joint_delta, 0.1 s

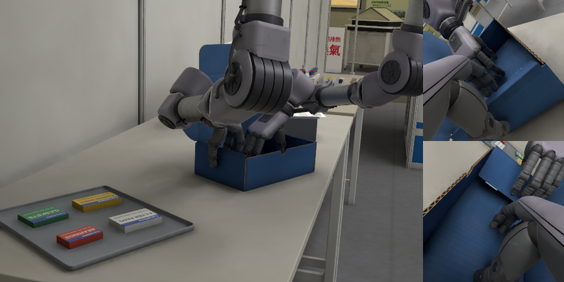R joints -2 -7 79 -150 83 77, 328 -19 836, 0 1 -100, -13 99 1, 70, tips 16 3 124, 24 88 125, 5 89 124, -15 89 122, -37 89 109. L joints -21 11 98 -124 61 85, 302 125 877, 22 -7 -97, -23 97 -12, 50, tips 15 -14 124, 23 -79 125, 5 -79 126, -13 -76 122, -35 -78 110. Torso joints 616. Base. Camera -808 824 1242, 83 -50 -24, -51 -86 3

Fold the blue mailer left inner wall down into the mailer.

R499505477505480489498t499503501i500500501m500500501r500500500l500500500 L463488509496428432491t501493499i500504500m500502499r500502500l501504500 T499 B500500500
